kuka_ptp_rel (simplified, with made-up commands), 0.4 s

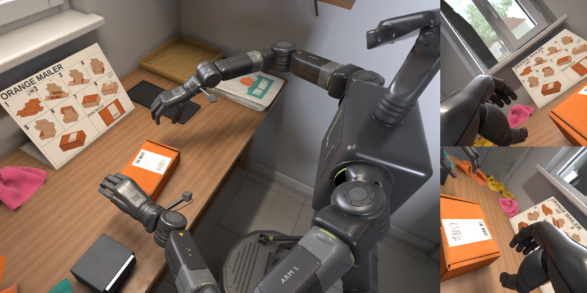R joints 79 37 -86 87 72 -33 10, 597 -67 158, 22 19 -96, 68 67 29, 47, tips 15 16 124, 21 78 126, 4 77 125, -12 78 122, -27 80 109. L joints 62 61 -89 102 -44 -32 121, 587 243 143, 71 -21 -67, -64 18 -74, 51, tips 15 -14 125, 21 -80 125, 4 -80 125, -13 -81 122, -27 -83 109. Torso joints 350. Base. Camera 219 607 856, 17 -67 -73, -93 -34 10

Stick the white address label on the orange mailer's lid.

R: PTP_REL {A1 -0.37, A2 3.77, A3 0.94, A4 1.71, A5 -7.65, A6 0.77, A7 9.92}
R: GRIP(46.9)
L: PTP_REL {A1 -0.03, A2 -0.07, A3 0.01, A4 -0.14, A5 -0.06, A6 0.06, A7 0.08}
L: GRIP(50.8)
